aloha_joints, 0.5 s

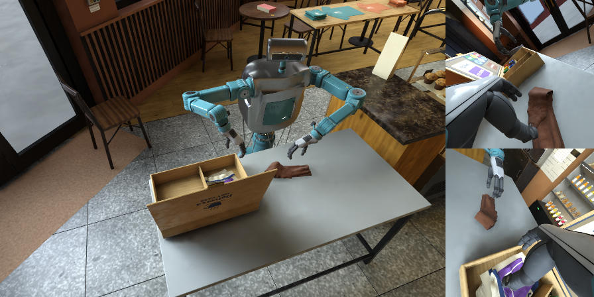R joints 13 90 17 110 105 -74 -13, 450 -409 205, -7 -3 -100, 82 57 -8, 72, tips 15 4 125, 21 90 125, 4 91 126. L joints 103 21 -95 91 106 -38 -23, 511 -74 117, 2 -21 -98, -10 97 -21, 72, tips 15 -3 124, 21 -91 125, 4 -90 125. Torso joints 201. Base. Camera 1339 -750 1162, -68 21 -70, 31 95 -2
[1.791, 0.364, -1.662, 1.595, 1.858, -0.659, -0.398, 0.75, 0.015, -0.003, 0.124, 0.021, -0.091, 0.125, 0.004, -0.090, 0.125, 0.224, 1.578, 0.301, 1.918, 1.825, -1.298, -0.233, 0.75, 0.015, 0.004, 0.125, 0.021, 0.090, 0.125, 0.004, 0.091, 0.126, 0.201, 0.000, 0.000, 0.000]

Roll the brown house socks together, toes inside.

[1.791, 0.365, -1.658, 1.598, 1.853, -0.663, -0.393, 0.75, 0.015, -0.003, 0.124, 0.021, -0.091, 0.125, 0.004, -0.090, 0.125, 0.777, 1.368, -0.178, 1.959, 1.787, -1.369, -0.271, 0.75, 0.015, 0.004, 0.125, 0.021, 0.090, 0.125, 0.004, 0.091, 0.126, 0.200, 0.000, 0.000, 0.000]
